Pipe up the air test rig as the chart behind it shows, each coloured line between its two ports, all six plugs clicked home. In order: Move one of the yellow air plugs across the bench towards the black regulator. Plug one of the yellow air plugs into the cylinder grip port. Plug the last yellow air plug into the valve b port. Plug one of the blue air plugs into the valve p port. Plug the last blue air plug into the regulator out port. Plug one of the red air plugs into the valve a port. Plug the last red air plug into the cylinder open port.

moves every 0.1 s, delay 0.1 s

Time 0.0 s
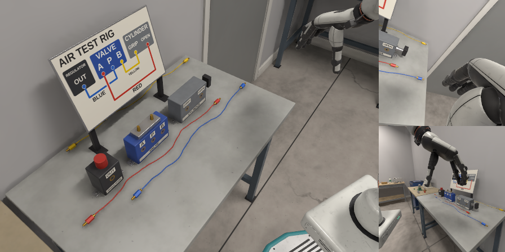C548 R609654473500600500449500586137t521485675i530648677m506649678r482650673l460647646e646586345

hold
B504501500
B515503500
R499500501 B529507500
B541510501
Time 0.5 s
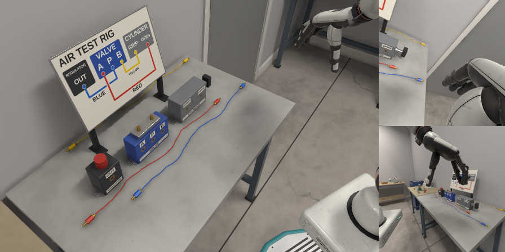C548 R607653475499600501449499586137t521485675i530648677m506649678r482650673l460647646e644586346

B550512501
B556512501
B557513501
B552512501
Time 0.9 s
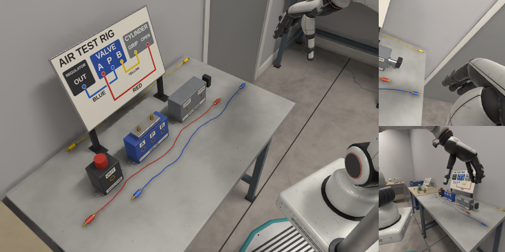C548 R590654493500600500449500586137t521485675i530648677m506649678r482650673l460647646e629586362

B547511500
B537508500
B524505500
B510502500
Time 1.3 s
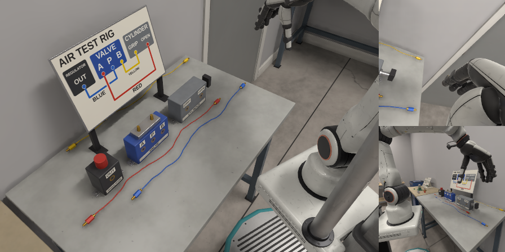C548 R576654507500600500449500586137t521485675i530649677m506649678r482650673l460647646e615586378

hold
hold
hold
hold
